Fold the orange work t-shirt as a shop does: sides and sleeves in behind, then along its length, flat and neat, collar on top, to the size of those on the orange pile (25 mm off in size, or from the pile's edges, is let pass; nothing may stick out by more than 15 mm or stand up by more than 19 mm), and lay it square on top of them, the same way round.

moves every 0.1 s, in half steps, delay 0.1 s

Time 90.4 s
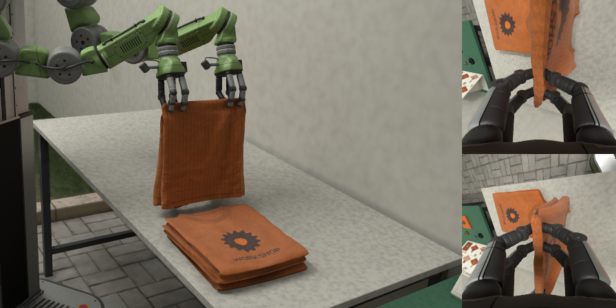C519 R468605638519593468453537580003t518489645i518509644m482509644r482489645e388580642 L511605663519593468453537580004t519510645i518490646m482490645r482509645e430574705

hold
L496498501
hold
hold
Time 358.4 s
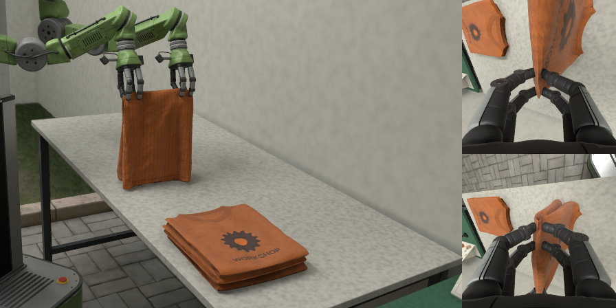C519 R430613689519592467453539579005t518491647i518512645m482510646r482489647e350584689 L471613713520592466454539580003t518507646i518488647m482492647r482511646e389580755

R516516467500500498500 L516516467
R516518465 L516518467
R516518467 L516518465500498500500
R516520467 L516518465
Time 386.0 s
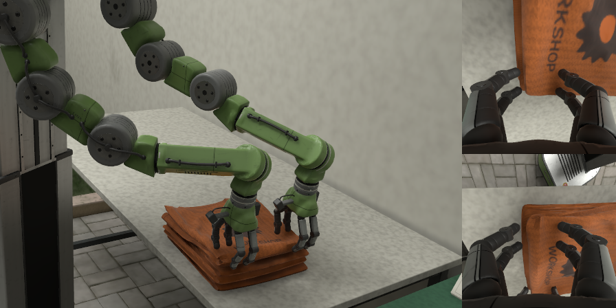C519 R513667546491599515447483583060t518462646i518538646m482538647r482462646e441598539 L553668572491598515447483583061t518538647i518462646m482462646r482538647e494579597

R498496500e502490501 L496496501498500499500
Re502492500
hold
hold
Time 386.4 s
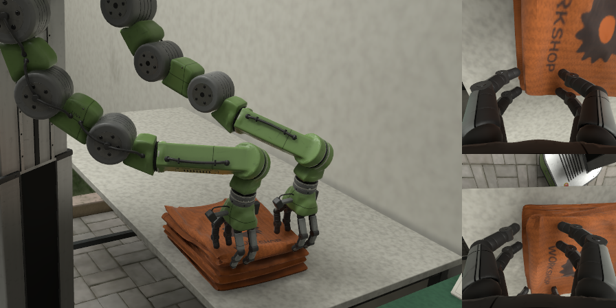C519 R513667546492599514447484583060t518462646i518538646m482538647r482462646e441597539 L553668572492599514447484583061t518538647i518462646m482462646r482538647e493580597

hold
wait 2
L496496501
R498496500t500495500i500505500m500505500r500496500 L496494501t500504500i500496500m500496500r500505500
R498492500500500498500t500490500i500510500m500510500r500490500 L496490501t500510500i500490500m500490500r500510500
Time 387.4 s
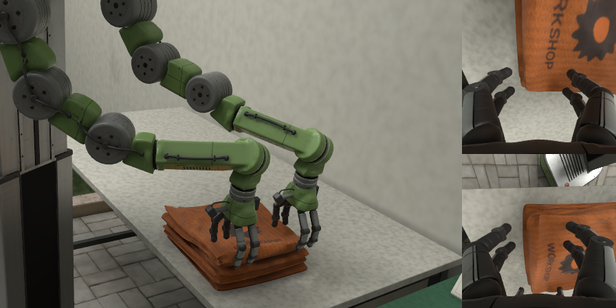C519 R513662546493599512447487583099t518442647i518557647m482557647r482443647e440597539 L553662572493599512447486583100t518558647i518443647m482443647r482557647e491581599

R494450508495500497500 L496450509493500498500
R493444514493502496500 L498446517493502496500
R490444525493502496500 L497446530493504496500e481510525
R483448541493504498500 L497446548493504498500
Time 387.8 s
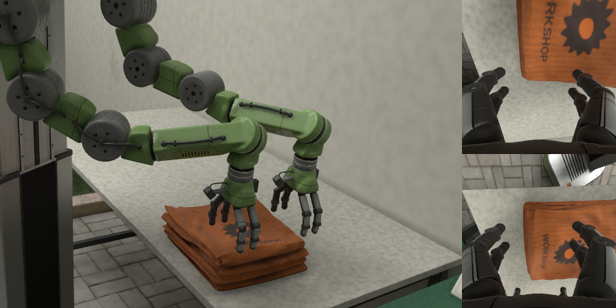C519 R512651549497600507447492584109t518437646i518562647m482563647r482437647e437595541 L554652575497600507447492585110t518563647i518437647m482437647r482563647e486582604

R480454552493504498500 L498452560495504497500
R479464559493504498500 L495462565495504497500
R479470559 L493470565
R477478557498500499500 L491478564498500499500
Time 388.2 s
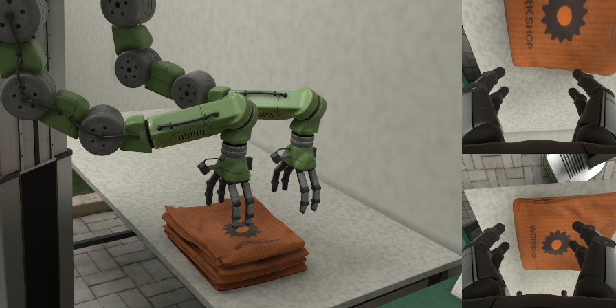C519 R508644561499600503449497586109t518437646i518562647m482563647r482437647e434594547 L553643588499600503449497586110t518563647i518437647m482437647r482563647e481584612

R477482557498500499500 L491484562498500499500
R476488560 L487486563
R476488562498500499500 L487488565498500500500
R478490559 L486490559
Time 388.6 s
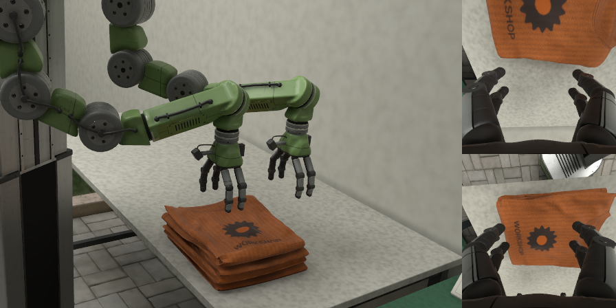C519 R504641573500600501449499586109t518437646i518562647m482563647r482437647e432594551 L551641602500600501449499586110t518563647i518437647m482437647r482563647e476585619

R480492552 L486492553500500498500
R483496541500500500500 L488496542
R485498531 L489498531
R488500519 L492498518
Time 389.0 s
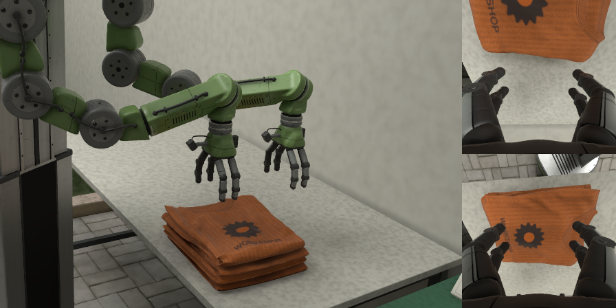C519 R501640583500600500449500586109t518437646i518562647m482563647r482437647e431594555 L549640612500600500449500586110t518563647i518437647m482437647r482563647e473587623

R494500510 L494498510
R497498503
hold
hold
L497498503t500497500i500502500m500502500
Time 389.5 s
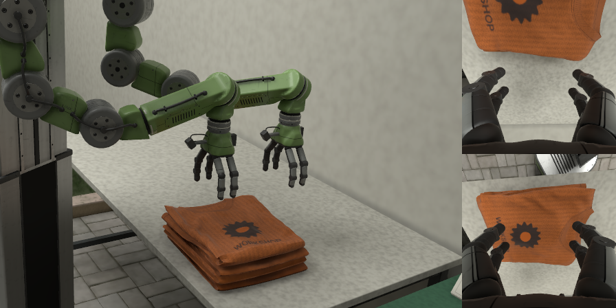C519 R500640584500600500449500586109t518437646i518562647m482563647r482437647e431594556 L549640613500600500449500586110t518563647i518437647m482437647r482563647e473587623

L495498505498500499500t500492500i500508500m500507500r500494500
L493498512t500488500i500512500m500512500r500489500
L490500517495500497500i500512500m500512500
L487502524493500496500t500494500i500512500m500512500r500489500
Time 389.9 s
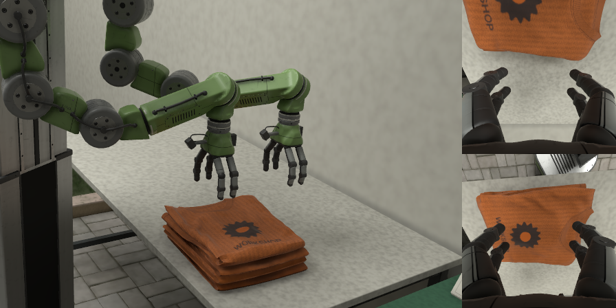C519 R500640584500600500449500586109t518437646i518562647m482563647r482437647e431594556 L548640615501600499449501586092t518554647i518446647m482445647r482556647e471588624

L487504530493500496500t500497500i500512500m500512500r500489500
L484506537490500494500t500496500i500512500m500512500r500489500
L481508542488500493500t500494500i500512500m500512500r500489500
L479510548488500493500t500492500i500512500m500512500r500489500
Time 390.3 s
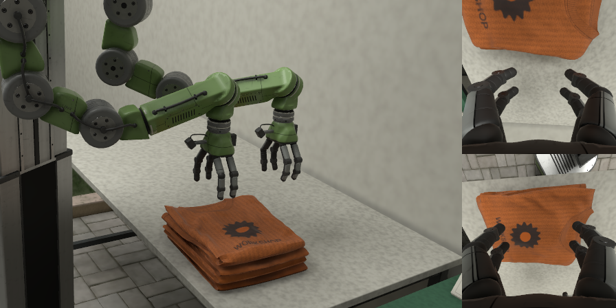C519 R500640584500600500449500586109t518437646i518562647m482563647r482437647e431594556 L546641622505600492450509586073t518548647i518459646m482459647r482544647e465590628

L478514551487500491500t500492500i500512500m500512500r500488500
L478516551485500491500t500492500i500512500m500512500r500488500
L477518549485500491500t500489500i500512500m500512500r500487500
L479518547485500491500t500488500i500505500m500505500r500488500
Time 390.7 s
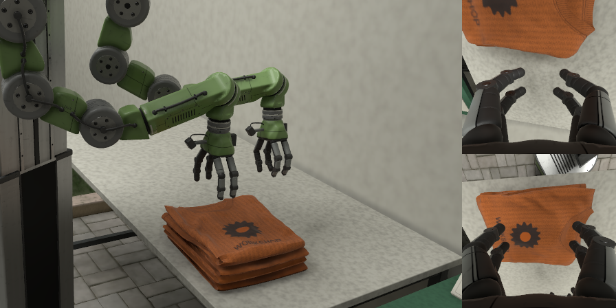C519 R500640584500600500449500586109t518437646i518562647m482563647r482437647e431594556 L542644632511598482451521584050t518538647i518473647m482472647r482531647e459594632

L476520545488500493500t500488500i500505500m500505500r500494500
L478520545488500493500t500488500i500503500m500503500r500495500
L476522545485500491500t500494498i500512497m500512497r500489497
L476526545485500491500t500498500i500502500m500502500r500498500
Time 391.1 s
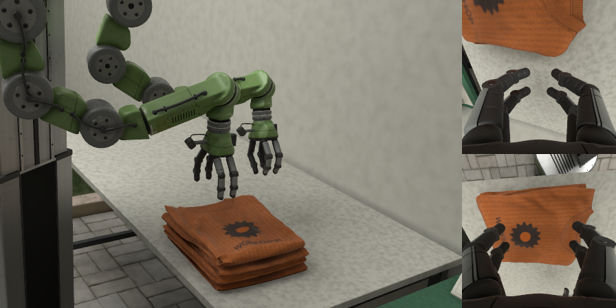C519 R500640584500600500449500586109t518437646i518562647m482563647r482437647e431594555 L538649641516595472452532582029t518524647i518479647m482479647r482522647e454597635

L476530543487500491500t500496499i500503499m500503499r500496499
L477532541487500491500t500488497i500511496m500511496r500488495
L477534541487498491500t500498500i500497501m500497501r500503500
L477536539488498493500r500505501
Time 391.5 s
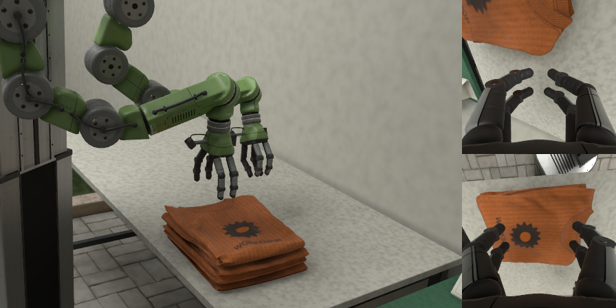C519 R500640584500600500449500586109t518437646i518562647m482563647r482437647e431594555 L534656650522590462455544578012t518516645i518488644m482487644r482512644e451600638

L478538536488500493500
L480540534488500493500m500496501
L480540534488500493500
L479542530488500493500
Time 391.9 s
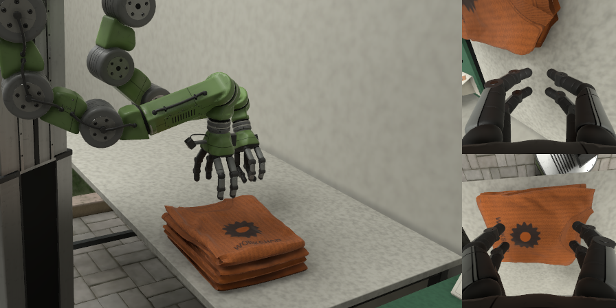C519 R500640584500600500449500586109t518437646i518562647m482563647r482437647e431594555 L530664658527584454457554573024t518520646i518480647m482480647r482520646e451602641

L481544525488500493500
L483542523490500492500
L486538520492500494500
L487536515493500496500
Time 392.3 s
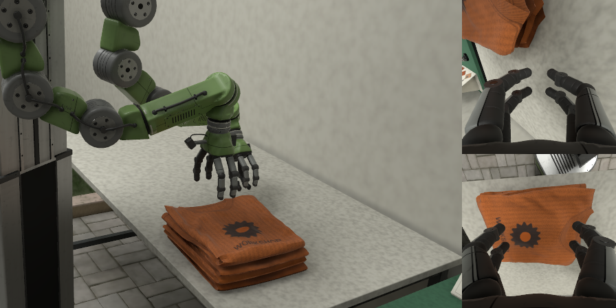C519 R500640584500600500449500586109t518437646i518562647m482563647r482437647e431594555 L526673663531578446461562568024t518520646i518480647m482480647r482520646e453604646

L491530513495500497500
L492524510495498497500
L494518508497498497500
L493512504
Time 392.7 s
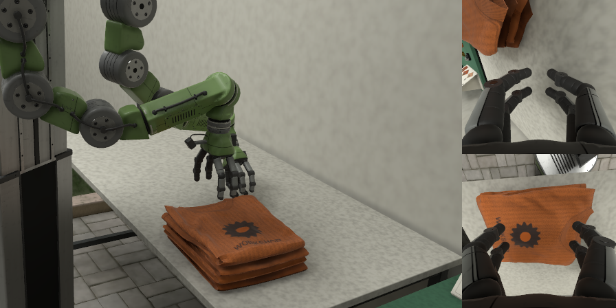C519 R500640584500600500449500586109t518437646i518562647m482563647r482437647e431594555 L525679666534575443462566564024t518520646i518480647m482480647r482520646e454605649

L494506501
L498502500500500500500
hold
L498498499
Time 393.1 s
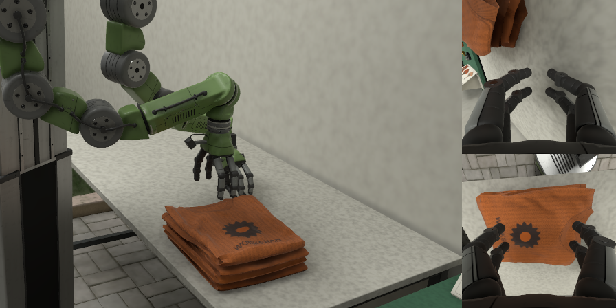C519 R500640584500600500449500586109t518437646i518562647m482563647r482437647e431594555 L525681666534574443462567564024t518520646i518480647m482480647r482520646e455605650

hold
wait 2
L500498500500502500500
L502498500501504498500
L508498500503506495500
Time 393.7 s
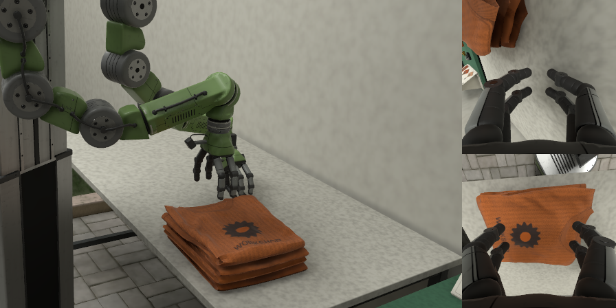C519 R500640584500600500449500586109t518437646i518562647m482563647r482437647e431594555 L525681666534575442463567565024t518520646i518480647m482480647r482520646e455605650

L513498501503510495500
L519498503505514495500
L523498502506516492500
L527498502508518490500
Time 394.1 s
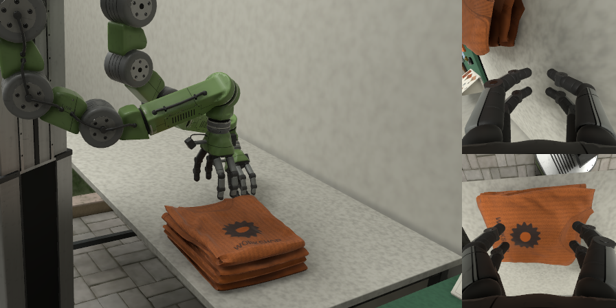C519 R500640584500600500449500586109t518437646i518562647m482563647r482437647e431594555 L529681667532575442471566569024t518520646i518480647m482480647r482520646e459604653

L529498499508522490500
L528498497508524490500
L530498497508524490500
L527498493508524490500
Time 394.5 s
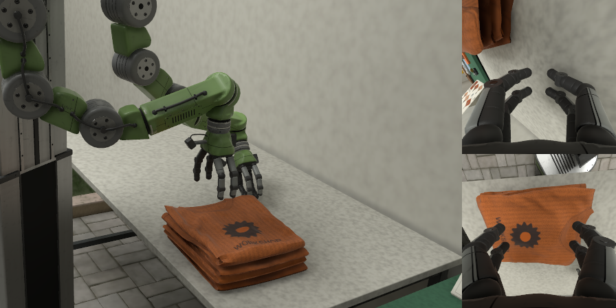C519 R500640584500600500449500586109t518437646i518562647m482563647r482437647e431594555 L535681667528576441487564576024t518520646i518480647m482480647r482520646e466601657

L527498491507524488500
L526500487505522488500
L526500487505522488500
L525500486505524488500
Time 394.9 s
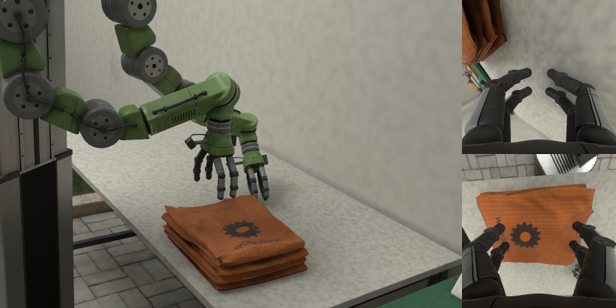C519 R500640584500600500449500586109t518437646i518562647m482563647r482437647e431594555 L541682665524576440505561579024t518520646i518480647m482480647r482520646e473598659

L525500484506524490500
L522500482506522490500
L518498483504518491500
L515498484502514493500
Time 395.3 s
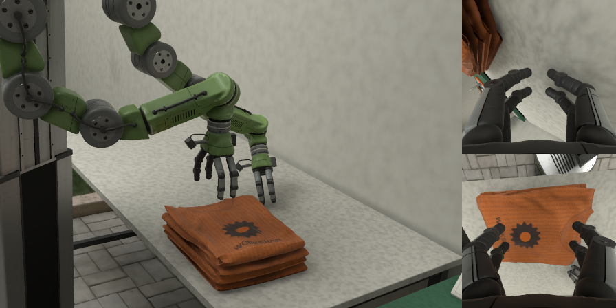C519 R501640584500600500449500586109t518437646i518562647m482563647r482437647e431594555 L546683661519577439523557579024t518520646i518480647m482480647r482520646e481595661

L511498487502512493500
L504498491503508495500
L501498494501504498500
hold
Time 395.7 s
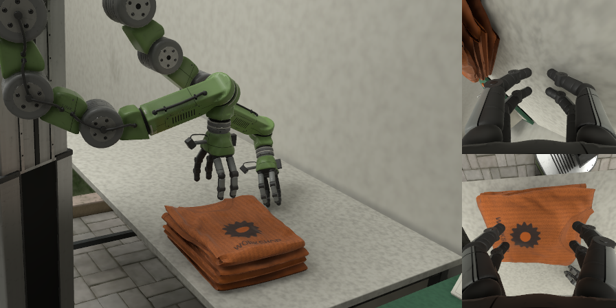C519 R500640584500600500449500586109t518437646i518562647m482563647r482437647e431594555 L549683659517577439531555578024t518520646i518480647m482480647r482520646e483593661

hold
hold
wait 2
L497494497
hold
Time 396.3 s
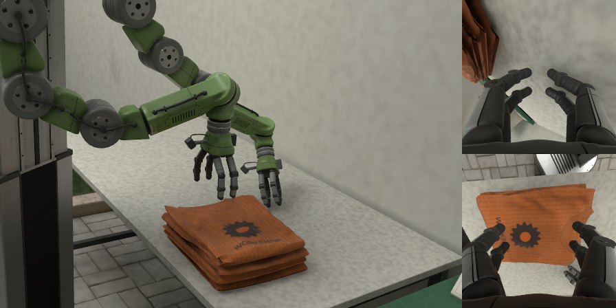C519 R500640584500600500449500586109t518437646i518562647m482563647r482437647e431594555 L549683659517577439531555578024t518520646i518480647m482480647r482520646e484593661

hold
hold
hold
L496494499
R496500499 L496490499
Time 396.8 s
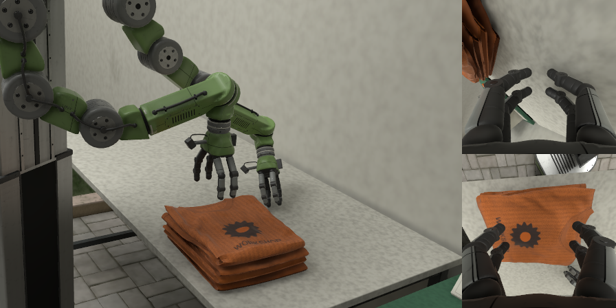C519 R500640584500600500449500586109t518437646i518562647m482563647r482437647e431594555 L549682659517577439531555578024t518520646i518480647m482480647r482520646e483593661

L495488497502498501500
R496500499 L495486497503496503500
L495484497501496504500
R496500499 L495480497501496504500
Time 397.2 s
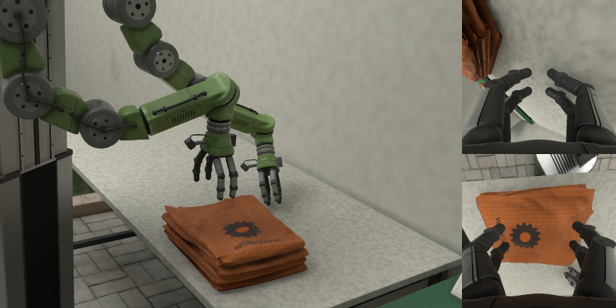C519 R500640584500600500449500586109t518437646i518562647m482563647r482437647e430594555 L549680659517578440529554579024t518520646i518480647m482480647r482520646e481595659

R496502501 L495478495503496505500
L493474496503494505500
R496502499 L493472496504492507500
R496504499 L490472494504492507500
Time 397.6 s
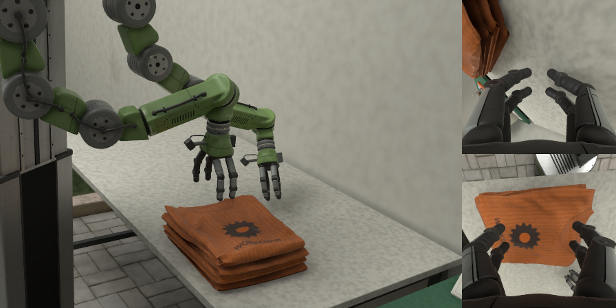C519 R500641585500600500449500586109t518437646i518562647m482563647r482437647e430595555 L548676659516581443523553582024t518520646i518480647m482480647r482520646e477597655

R494506499 L490470492506492509500
R494504501 L487466491508490508500
R492506502 L486464487509488510500
R490508502 L483464482509486512500
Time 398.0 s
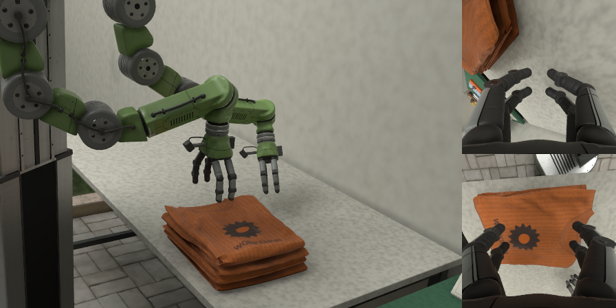C519 R499642585500600500449500586109t518437646i518562647m482563647r482437647e429596555 L546669657515585449513550586024t518520646i518480647m482480647r482520646e472598650

R488512503 L482462478512486514500
R488514503 L479462474512486514500
R488514503 L481464472514484513500
R486514503 L478470470514484513500
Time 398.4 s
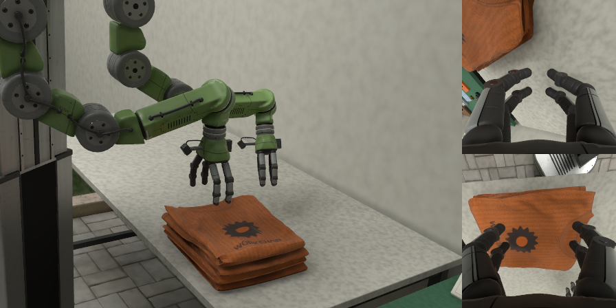C519 R497645586500600500449500586109t518437646i518562647m482563647r482437647e428597555 L542662652512590459498542591024t518520646i518480647m482480647r482520646e466598644

R486514503 L478474468514484513500
R486514503 L477480466513484511500
R486512503 L479484466513482509500
R487512505 L478488462513482509500e475506475
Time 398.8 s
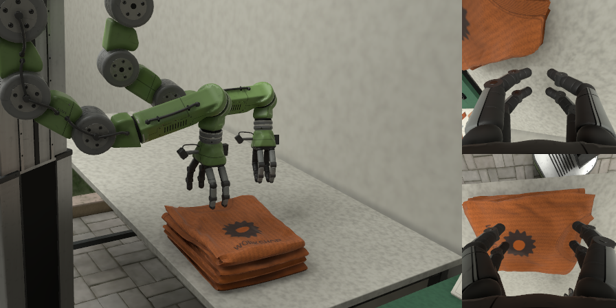C519 R495648587500600500449500586109t518437646i518562647m482563647r482437647e426599555 L538658646509595470483531593024t518520646i518480647m482480647r482520646e460598638

R487512505 L476488461515482509500e475508475
R487514505 L475488459515482509500
R486514503 L477490458514482507500
R486516503 L475492459514482507500
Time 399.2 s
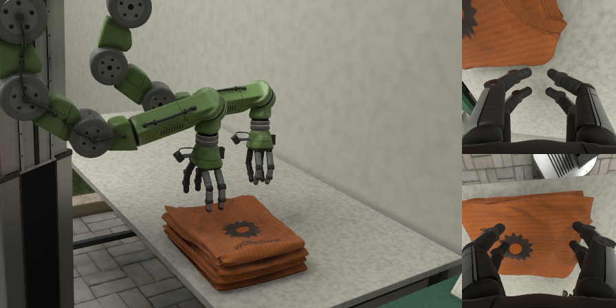C519 R493651588500600500449500586109t518437646i518562647m482563647r482437647e424601555 L534656638506598481469520593024t518520646i518480647m482480647r482520646e454599633

R487518505 L475494459514482507500
R487520505 L476498461514482507500
R485522506 L476504463514484507500
R487522505 L477510466514484507500
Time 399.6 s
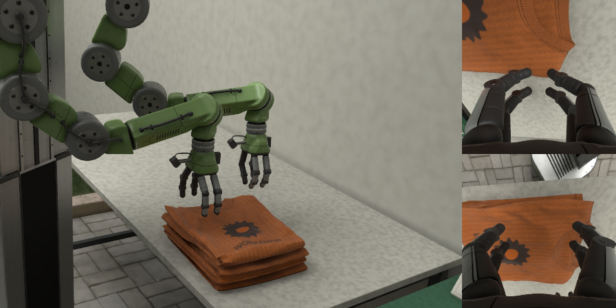C519 R490656589500600500449500586109t518437646i518562647m482563647r482437647e422603555 L529656630503600493457508590024t518520646i518480647m482480647r482520646e450598629

R487524505 L478516470512486505500
R491526504 L482520476509490504500
R493526504 L485522483505494503500
R494524501 L490524492502498501500
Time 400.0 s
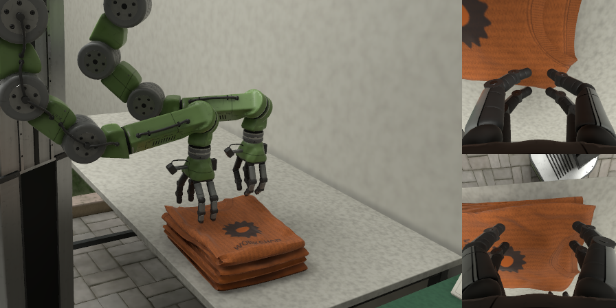C519 R489661590500600500449500586109t518437646i518562647m482563647r482437647e421605555 L526660625500600500449500586024t518520646i518480647m482480647r482520646e448599628

R494522501 L493524496
R496522501 L495522497
R498520499 L496518499
R498516499 L498514500
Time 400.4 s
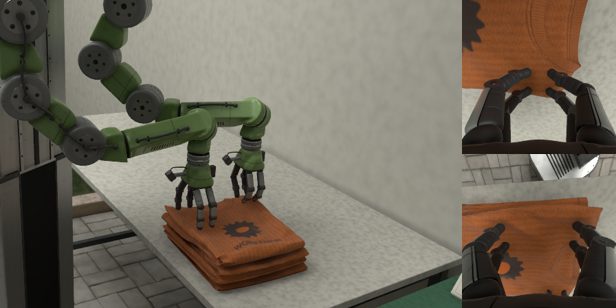C519 R488666591500600500449500586109t518437646i518562647m482563647r482437647e420606555 L525665625500600500449500586024t518520646i518480647m482480647r482520646e448600628

R498512499 L498512500
R498510500 L498510499
R498508499 L498506499
R498504499 L498502499
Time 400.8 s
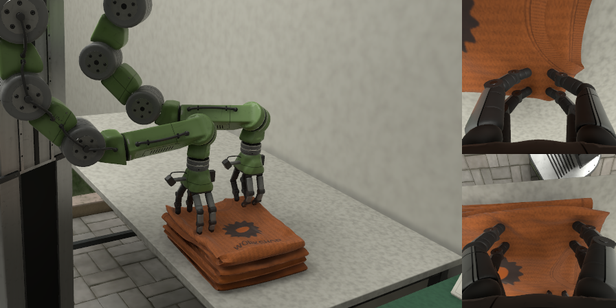C519 R489669591500600500449500586109t518437646i518562647m482563647r482437647e420606554 L525667625500600500450500586024t518520646i518480647m482480647r482520646e448601628

R498502499 L498502499
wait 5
L498500500
hold
hold
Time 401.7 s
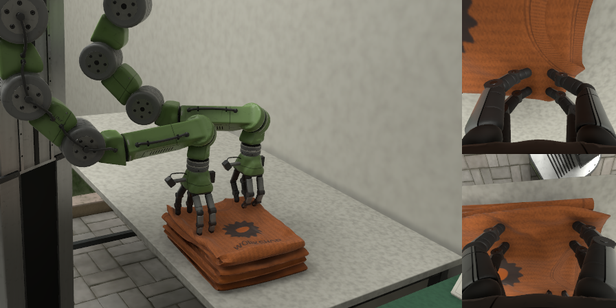C519 R489669591500600500449500586109t518437646i518562647m482563647r482437647e420606554 L525668625500600500450500586024t518520646i518480647m482480647r482520646e448601628

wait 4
R498502499 L498500499
L498502499
R498502499 L498504499
R498502500 L498504500
R498504500
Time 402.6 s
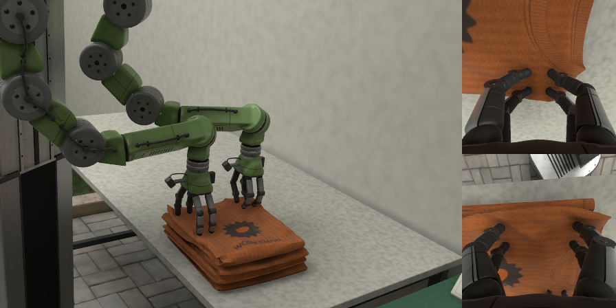C519 R489670591500600500449500586110t518437646i518563647m482563647r482437647e420606554 L525669625500600500450500586024t518520646i518480647m482480647r482520646e448602628

L498500499
R496502499 L498500499
R495500497 L496500499
R495500497t501500500 L496498499500498500500
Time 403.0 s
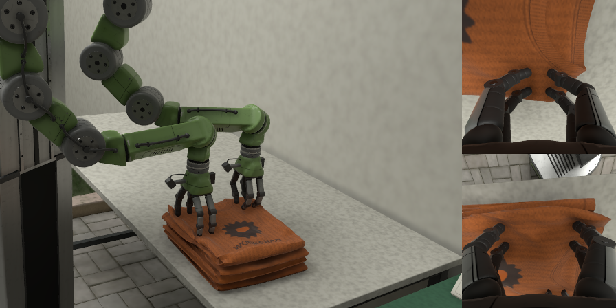C519 R489670591500600500449500586110t518437646i518563647m482563647r482437647e420606554 L525669625500600500450500586024t518520646i518480647m482480647r482520646e448602628

R493500498500498500500i500501500 L493498498
R493500496 L493498496500498500500
R491500496500496500500 L493500496
R491500496 L491498496500498500500
